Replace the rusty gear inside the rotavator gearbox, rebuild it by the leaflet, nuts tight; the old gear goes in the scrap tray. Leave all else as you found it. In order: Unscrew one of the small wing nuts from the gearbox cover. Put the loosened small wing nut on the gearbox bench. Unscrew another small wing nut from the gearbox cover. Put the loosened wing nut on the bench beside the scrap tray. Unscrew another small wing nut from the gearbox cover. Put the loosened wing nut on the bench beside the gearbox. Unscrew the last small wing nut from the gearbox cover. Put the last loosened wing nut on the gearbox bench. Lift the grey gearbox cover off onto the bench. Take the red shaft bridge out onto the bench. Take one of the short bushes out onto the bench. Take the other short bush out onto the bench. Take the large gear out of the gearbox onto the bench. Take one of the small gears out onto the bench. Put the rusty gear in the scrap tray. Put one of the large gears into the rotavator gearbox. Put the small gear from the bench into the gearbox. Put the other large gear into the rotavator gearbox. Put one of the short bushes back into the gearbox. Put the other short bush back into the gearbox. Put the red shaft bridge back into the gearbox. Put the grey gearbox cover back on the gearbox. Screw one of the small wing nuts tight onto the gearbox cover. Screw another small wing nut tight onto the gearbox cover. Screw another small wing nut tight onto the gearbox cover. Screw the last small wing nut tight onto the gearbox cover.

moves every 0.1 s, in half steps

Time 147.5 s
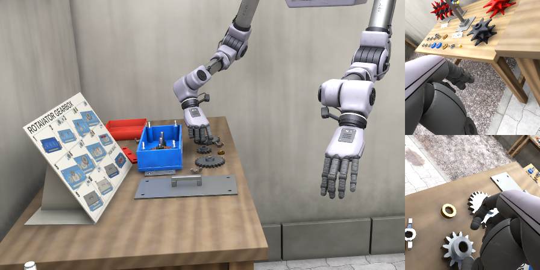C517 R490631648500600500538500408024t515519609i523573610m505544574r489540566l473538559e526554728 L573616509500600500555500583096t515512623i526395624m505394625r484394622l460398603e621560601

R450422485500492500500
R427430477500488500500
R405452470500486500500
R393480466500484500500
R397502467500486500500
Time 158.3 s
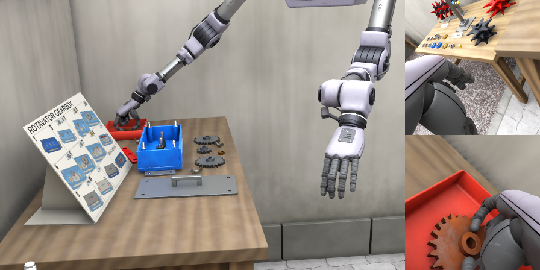C517 R410637720500600500402500480025t514518609i523572610m505544566r488541558l472539553e500541723 L572616509500600500555500583096t515512623i526395624m505394625r484394622l460398603e621560601

Rt501499500i500503500m500499507r500497507l501498506
Rt501502499m500500506r500499506l500499505
hold
R500498500l500500502
Rt500501500m500500501
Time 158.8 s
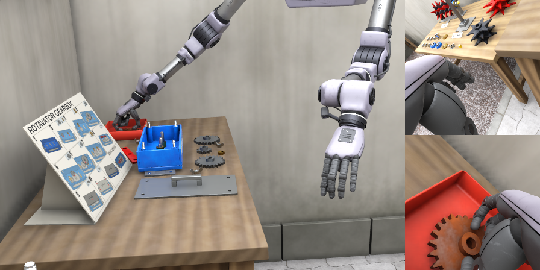C517 R410637720500600500402500480024t516519608i523573610m505544573r489540565l473538559e500541723 L572616509500600500555500583096t515512623i526395624m505394625r484394622l460398603e621560601

R503490499t500500501m500500501
R507474497r500500501
R518464495
R529466488
R538472482t500500499
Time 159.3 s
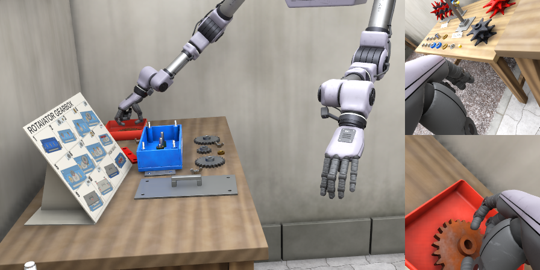C517 R415629719500600501402500480024t515519609i523573610m505544574r489540566l473538559e504537735 L572616509500600500555500583096t515512623i526395624m505394625r484394622l460398603e621560601

R539474480
R552468474
R579464463
R601470454
R608480451
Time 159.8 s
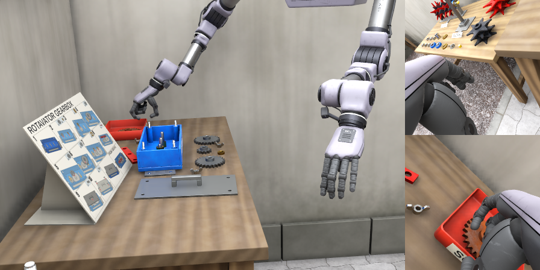C517 R434622709500600501402500480024t516519608i523573610m505544574r489540566l473538559e510524751 L572616510500600500555500583096t515512623i526395624m505394625r484394622l460398603e621560601

R609490449
R609496449
R608500451
R611500450
R609502449
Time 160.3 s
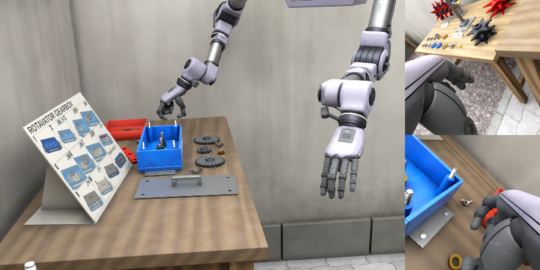C517 R463620696500600500402500480024t516519608i523573610m505544574r489540566l473538559e523525758 L572616509500600500555500583096t515512623i526395624m505394625r484394622l460398603e621560601

R609502449
R610504447
R608508451
R595524457
R566544469
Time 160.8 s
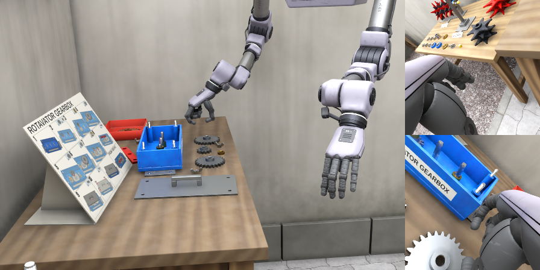C517 R490624684500600500402500480024t516519608i523573610m505544574r489540566l473538559e556542751 L573616509500600500555500583096t515512623i526395624m505394625r484394622l460398603e621560601

R538550482
R514542493
R503528499
R499512502
hold
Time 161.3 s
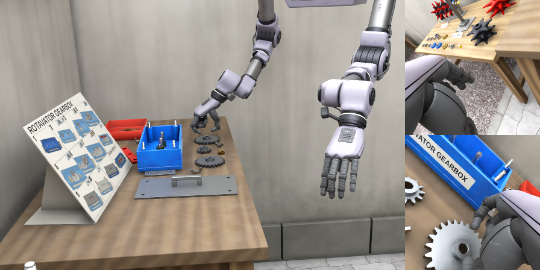C517 R493632682500600500402500480024t516519608i523573610m505544574r489540566l473538559e564547744 L572616509500600500555500583096t515512623i526395624m505394625r484394622l460398603e621560601

hold
hold
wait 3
R500516500
R500530500
R500532500
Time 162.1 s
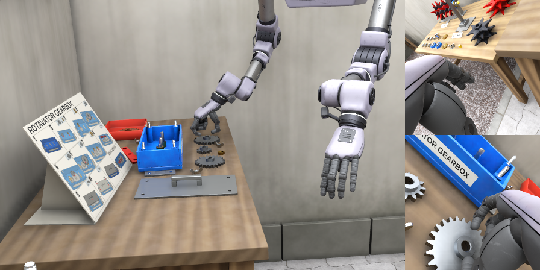C517 R493635682500600500402500480024t516519608i523573610m505544574r489540566l473538559e564548742 L572616509500600500555500583096t515512623i526395624m505394625r484394622l460398603e621560601

R498526499t500502500i500498500
R500514500t500506500i500495500
hold
R502502501i500495500
Rt500497500i500495500
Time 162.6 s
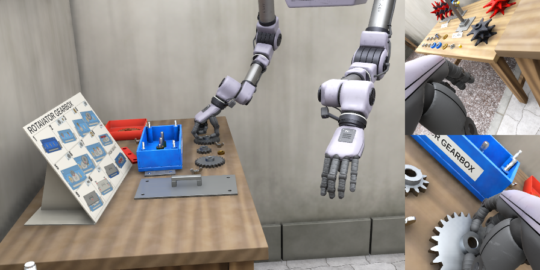C517 R493638682500600500402500480018t515523608i523569609m505544574r489540566l473538559e564550741 L572616509500600500555500583096t515512623i526395624m505394625r484394622l460398603e621560601

hold
Ri500496500
Rt500503500i500497499
Rt501513497i499490495m500500497r500500498l500500498
Rt502521493i499483490r500500497
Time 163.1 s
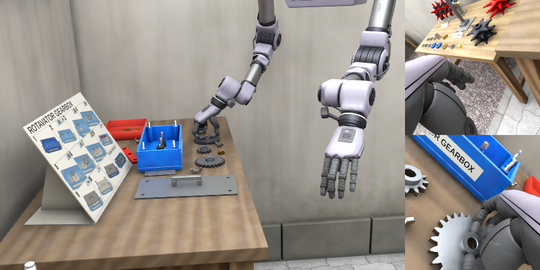C517 R493638682500600500402500480016t515522608i522564609m505544574r489540566l473538559e564550741 L572616509500600500555500583096t515512623i526395624m505394625r484394622l460398603e621560601

Rt502521492i498481489m500500497r500500497l500500497
Rt503522491i498479488m500500497r500500497
R500498500t503520492i498480489m500500497r500500497l500500498
R500488500t503520492i498479488m500500497r500500497l500500498
R498474499i499480488m500500497r500500497l500500498
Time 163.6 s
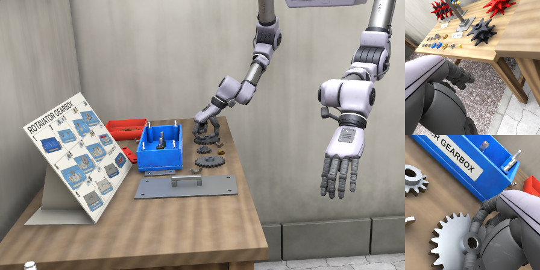C517 R494638682500600500402500480013t514526609i522564610m505544568r489540561l473538555e564549741 L572616509500600500555500583096t515512623i526395624m505394625r484394622l460398603e621560601

R492450490500508500500t504516493i499483490m500500497r500501497l500501498
R483428482500518500500t505518491i498481488m500500497r500501497l500501498
R475408472500526500500t505521490i498479486m500500497l500501498
R469398468502532501500t505522490r500501498l500501498
R461402458502538501500m500501498
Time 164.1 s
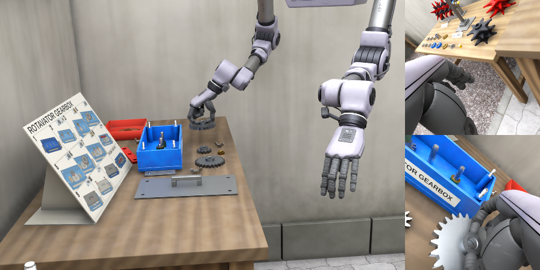C517 R490622678500600500400500495013t514526609i522564610m505544564r488541557l473539552e562550741 L573616509500600500555500583096t515512623i526395624m505394625r484394622l460398603e621560601

R451416447499546502500r500502499l500501499
R441440433499562502500
R432460425500578500500
R429482418500584500500
R426498416502582501500
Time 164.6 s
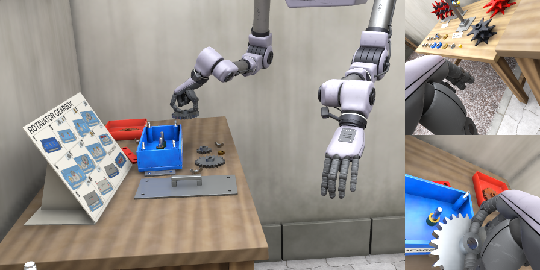C517 R474606661500600499416501554013t514526609i522564610m505545563r488543556l472540551e549565709 L573616509500600500555500583096t515512623i526395624m505394625r484394622l460398603e621560601

R427514417502564501500
R430526421500544500500
R438536434500528500500
R451534447502518501500
R467526462499512502500
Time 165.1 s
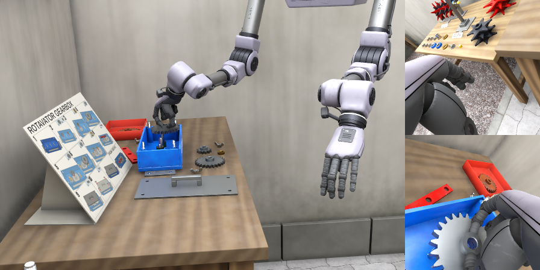C517 R458614642501600501443500582013t514526609i522564610m505545563r488543556l472540551e531564678 L572616509500600500555500583096t515512623i526395624m505394625r484394622l460398603e621560601

R477516476499508502500
R489506491
hold
hold
Rt506522489
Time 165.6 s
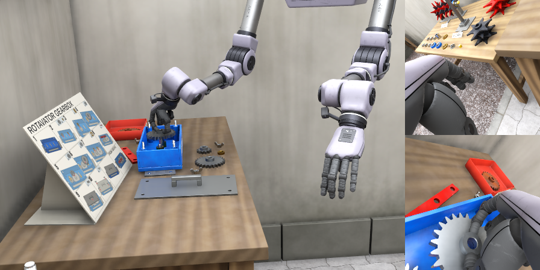C517 R455617639500600500446500584013t514526609i522564610m505545563r488543556l472540551e528562673 L573616509500600500555500583096t515512623i526395624m505394625r484394622l460398603e621560601

hold
R497502498500504500500
R496508500500508500500
R496510500
R498508499
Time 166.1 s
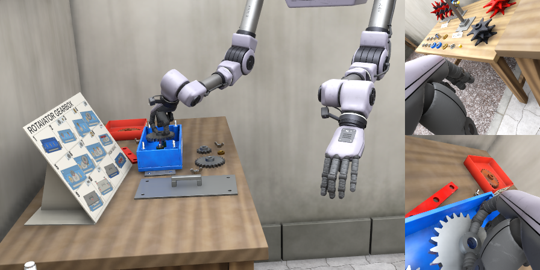C517 R455618639500600500449500586014t515526609i522564610m505545563r488543556l472540551e527562672 L573616509500600500555500583096t515512623i526395624m505394625r484394622l460398603e621560601

R500508500
R498508499
hold
R498498499499502502500
hold
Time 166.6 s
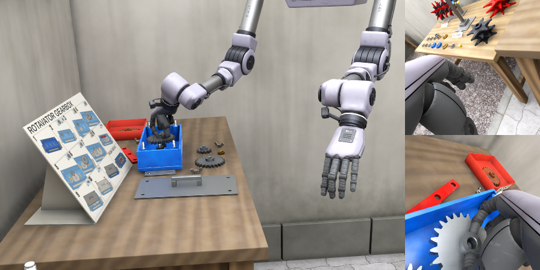C517 R455621639500600500449500586014t515526609i522564610m505545563r488543556l472540551e528562672 L573616509500600500555500583096t515512623i526395624m505394625r484394622l460398603e621560601

hold
hold
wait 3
R497496498
hold
hold
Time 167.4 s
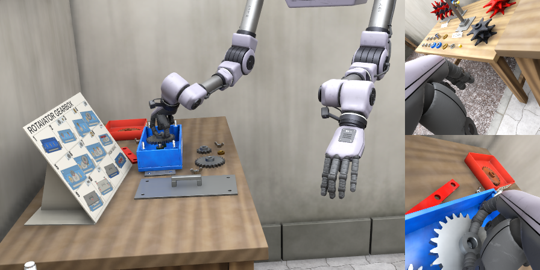C517 R455621639500600500449500586013t515526609i522564610m505545563r488543556l472540551e528562672 L573616510500600500555500583096t515512623i526395624m505394625r484394622l460398603e621560601

R497510501
R497524501
R498534499
R497536498
R497530498
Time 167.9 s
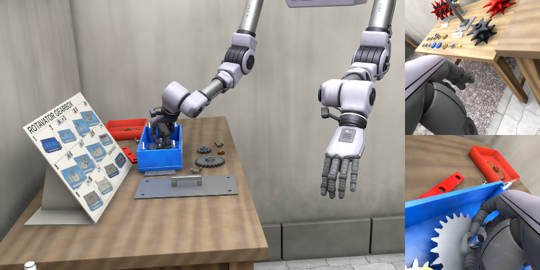C517 R455629639500600500449500586013t514526609i522564610m505545563r488543556l472540551e527561670 L573616509500600500555500583096t515512623i526395624m505394625r484394622l460398603e621560601

R497520498
R497514501
R497512501
R497506498
hold
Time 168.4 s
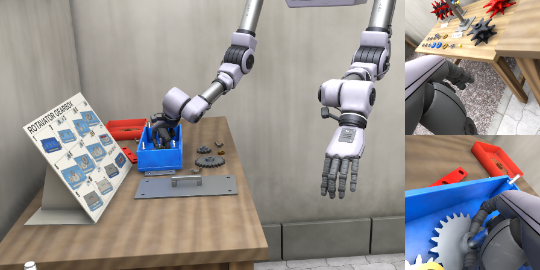C517 R455633639499600500449500586014t515526609i522564610m505545562r488543556l472540551e527561668 L573616510500600500555500583096t515512623i526395624m505394625r484394622l460398603e621560601

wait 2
R497500498t503512496i499488494
Rt500499500i500499500
Ri500501500
hold
Rt501499500i500501500
Rt501498500i500501500
Rt501494500i501505499m500500501
Rt501492500i501509499m500500502r500498505l500499504
Rt501494499i501507499m500499509r500497506l501498505
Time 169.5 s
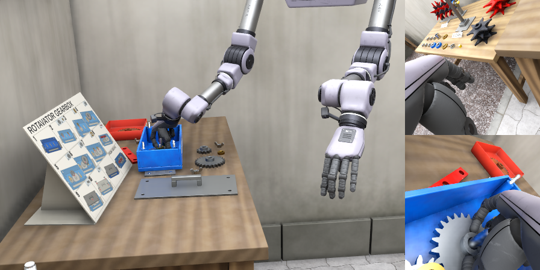C517 R454633639499600500449500586024t515519609i523570610m505545563r488542557l472539552e527561668 L573616510500600500555500583096t515512623i526395624m505394625r484394622l460398603e621560601

Rt500499499i500503500m500499508r500497507l500498506
Rt500502500m500500512r500499505l500499505
Rt500503500m500501511r500500504
hold
Rm500501505l500500501
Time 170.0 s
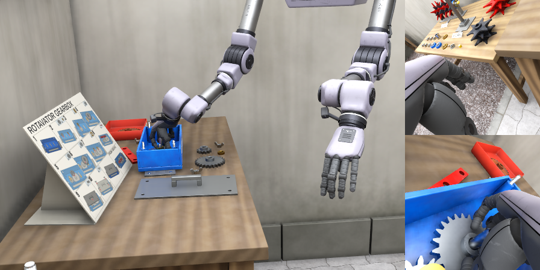C517 R454633639499600500449500586025t515519608i523573610m505544578r489540565l473538559e527561668 L572616509500600500555500583096t515512623i526395624m505394625r484394622l460398603e621560601

R500490500m500501503
R499474502m500501502
R499456502501500498500m500499498
R502440501m500499497
R515442503501482498500m500499495
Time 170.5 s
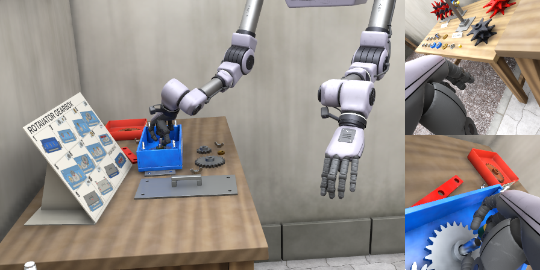C517 R454624639499600500449500586024t516519608i523573610m505544579r489540566l473538560e527562671 L572616509500600500555500583096t515512623i526395624m505394625r484394622l460398603e621560601

R537464509501448498500m500499496
R556480517501424498500m500499497
R562486519500414500500
R554488516500412500500m500500499
R545492512500410500500
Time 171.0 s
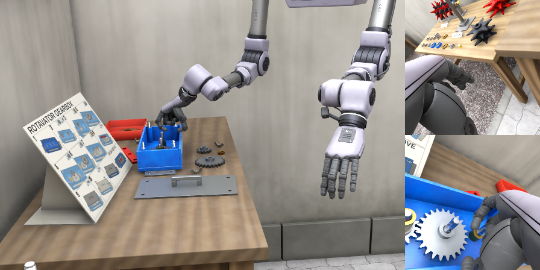C517 R466617642500600500408500539024t516519608i523573610m505543575r489540566l473538560e545567692 L572616509500600500555500583096t515512623i526395624m505394625r484394622l460398603e621560601

R534496510500410500500
R528498509500410500500
R524500506498410499500
R521502504498412499500
R520502506498410499500
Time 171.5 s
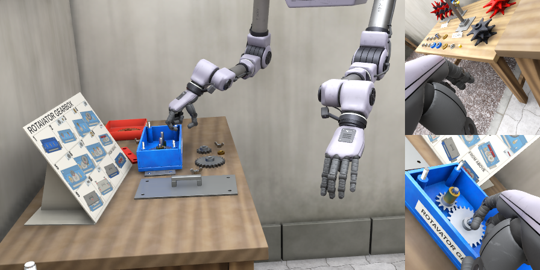C517 R474616644499600501409500458024t516519608i523573610m505543574r489540566l473538560e548563716 L572616509500600500555500583096t515512623i526395624m505394625r484394622l460398603e621560601

R520500506498412499500
R522502507499412497500
R522508507499410497500
R525518509499412497500
R532530509498414499500
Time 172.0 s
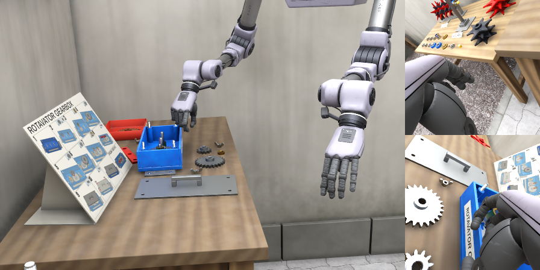C517 R479617645499600501461500408024t516519608i523573610m505543574r489540566l473538560e533553733 L572616509500600500555500583096t515512623i526395624m505394625r484394622l460398603e621560601

R540546512499416497500
R545558512499418497500
R538554511499432497500
R531540508499452497500
R518524505499472497500
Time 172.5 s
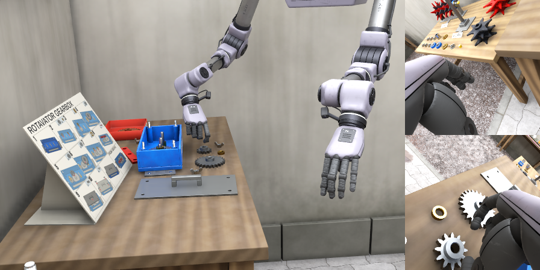C517 R489630648499600500529500404024t516519608i523573610m505543574r489540566l473538560e527554729 L572616509500600500555500583096t515512623i526395624m505394625r484394622l460398603e621560601

hold
hold
hold
R502502501
hold
R499510502
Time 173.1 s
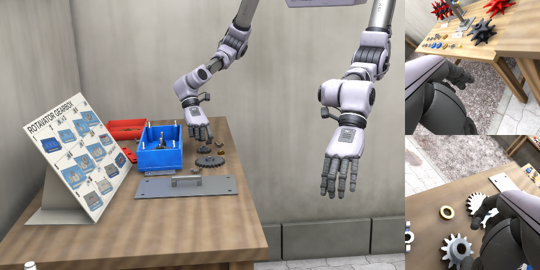C517 R490632648500600499536500407024t516519608i523573610m505543574r489540566l473538560e527554728 L572616509500600500555500583096t515512623i526395624m505394625r484394622l460398603e621560601

R499524502
R499532502
R502530501
R500518500t500504500i500497500
R500508500t500505500i500495500
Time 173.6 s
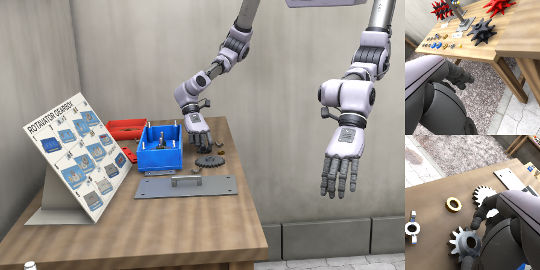C517 R490638649500600499536499407024t516520608i523573610m505543574r489540566l473538560e528556724 L572616509500600500555500583096t515512623i526395624m505394625r484394622l460398603e621560601

Rt500505500
Rt500499500i500495500
Ri500498500
Rt501504499i500495498m500500499r500500499l500500499
Rt501513496i499489495m500500497r500500497l500500497
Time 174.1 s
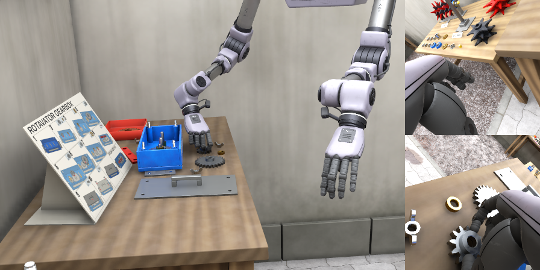C517 R490638649500600500536500407017t516523608i523566609m505544574r489540565l473538559e528556724 L572616509500600500555500583096t515512623i526395624m505394625r484394622l460398603e621560601

Rt502518494i499485493
R501494498m500500497r500500497
R500482500t502517494i499485493m500500497r500500497l500500498
R494460498500498500500m500500497l500500498
R486438496500496500500m500500497r500500497l500500498
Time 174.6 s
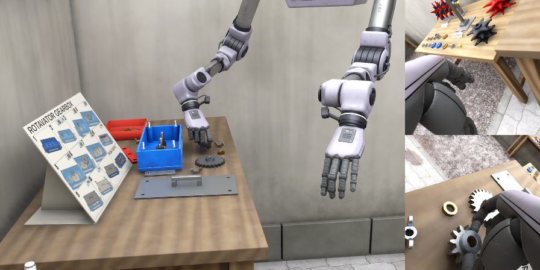C517 R490633648500600500537500407015t515524610i523566609m505544569r489540560l473538555e527555726 L573616509500600500555500583096t515512623i526395624m505394625r484394622l460398603e621560601

R474418493500494500500m500500497r500501497l500500498
R466404490500494500500
R450408485500492500500t503516494i499484493m500500497r500501498l500501498
R430424479500488500500m500500497r500501498l500501498
R410454470500486500500i499484492
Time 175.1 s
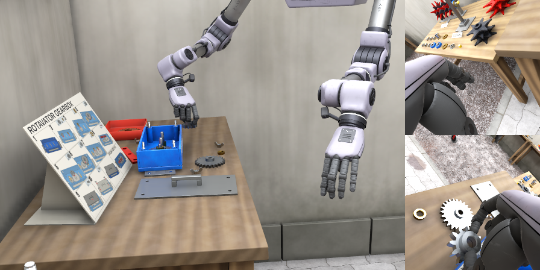C517 R476611644499600500545500411012t515527609i522565610m505544564r488541557l473538552e511545730 L572616510500600500555500583096t515512623i526395624m505394625r484394622l460398603e621560601

R397486467500484500500m500501498r500501499l500501499
R404512469501488498500
R418528473500492500500
R439532480r500501500l500501499
R463524488502498501500
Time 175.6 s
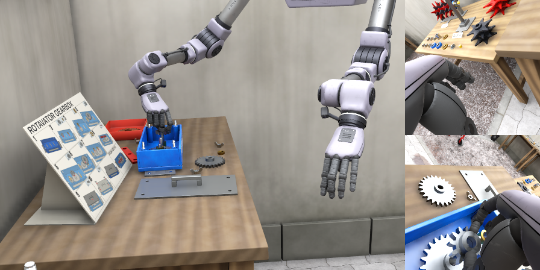C517 R455615637500600499552499414012t515527609i522565610m505545563r488543556l472540551e501548707 L572616509500600500555500583096t515512623i526395624m505394625r484394622l460398603e621560601

R480514494
R492506497
R498502499
hold
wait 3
R502500501
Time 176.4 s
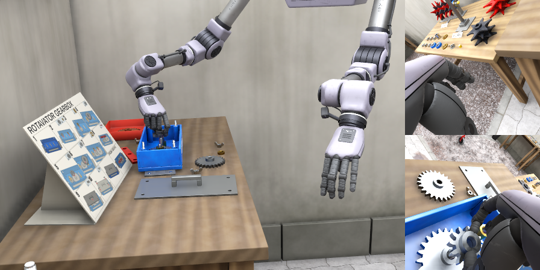C517 R453617637500600500552500415012t515527609i522565610m505545563r488543556l472540551e500549702 L572616509500600500555500583096t515512623i526395624m505394625r484394622l460398603e621560601

hold
hold
hold
R498504499
R498510499
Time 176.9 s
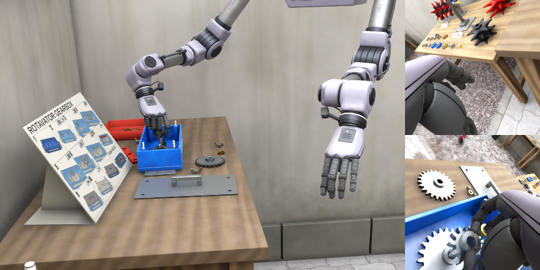C517 R453618637500600500552500415012t515527609i522565610m505545563r488543556l472540551e500549702 L572616509500600500555500583096t515512623i526395624m505394625r484394622l460398603e621560601

R500512500
R500510500
R499510502
R500510500
R500508500
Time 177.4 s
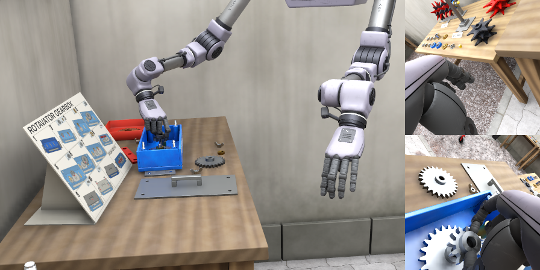C517 R453621637500600500552500415012t515527609i522565610m505545563r488543556l472540551e501550700 L572616509500600500555500583096t515512623i526395624m505394625r484394622l460398603e621560601

hold
hold
hold
R500512500
R500524500
R500526500
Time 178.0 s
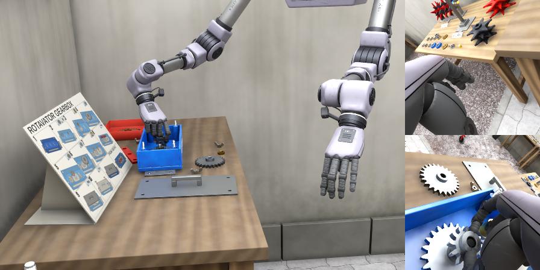C517 R453624637500600500552500415013t514527609i522565610m505545563r488543556l472540551e501550698 L572616509500600500555500583096t515512623i526395624m505394625r484394622l460398603e621560601

R500520500
R500518500
R500516500
hold
hold
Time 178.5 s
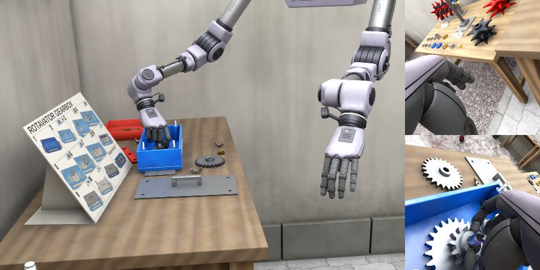C517 R453628637500600500552500415013t514527609i522564610m505545563r488543556l472540551e502551695 L572616509500600500555500583096t515512623i526395624m505394625r484394622l460398603e621560601

hold
R500502500t503512495i499487493
Rt501504499i499495498
Rt500499500i500500501
Ri500501500
Rt500499500i500501500
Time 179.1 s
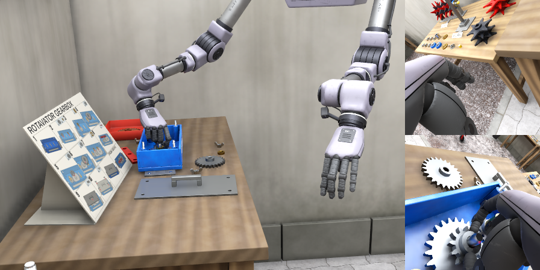C517 R453628637500600500552500415015t514525609i523566610m505545563r488543556l472540551e501551695 L572616509500600500555500583096t515512623i526395624m505394625r484394622l460398603e621560601

Ri500501500
Rt500497500i500503500
Rt500493501i501508500m500499503r500499503l500499502
Rt501493500i501509499m500499507r500499505l500499504
Rm500498507r500499505l500499505
Rt501499499m500500506r500499505l500499505
R500498500t501502500i500499501m500500505r500499505l500499504
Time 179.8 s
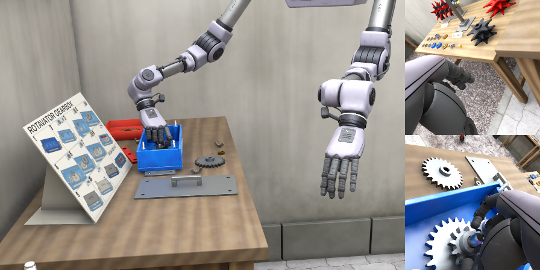C517 R453628637500600500552500415026t515517609i524575609m505543570r488542562l473539556e502551695 L572616509500600500555500583096t515512623i526395624m505394625r484394622l460398603e621560601

R500496500t500503499i500499500r500498504l500499504
R500484500t501507499i500495499m500500501r500499501l500500501
R503470499t499500500i500499500m500500501r500499501l500500501
R517460492t500498501r500500501
R537460483500502500500
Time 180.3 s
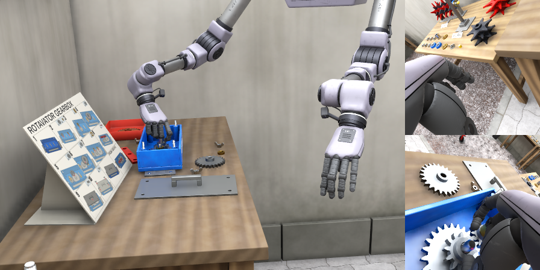C517 R455622636500600500552501415022t515520608i523573609m505543574r489540566l473538559e502551700 L572616509500600500555500583096t515512623i526395624m505394625r484394622l460398603e621560601

R565468470498506499500
R587476461498508499500
R599488457500512500500
R600500455500516500500
R598524456498516499500
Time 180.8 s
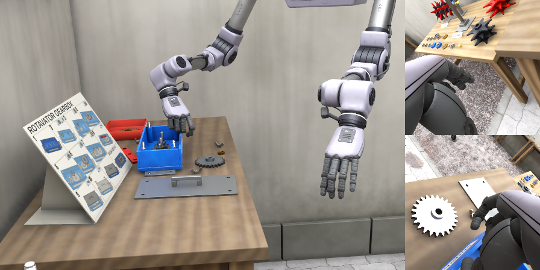C517 R474617628499600500545501411024t516519609i523573610m505543574r489540566l473538559e517558706 L572616509500600500555500583096t515512623i526395624m505394625r484394622l460398603e621560601

R587548461498512499500
R570560469500508500500
R551558476500506500500
R534542484
R520524491
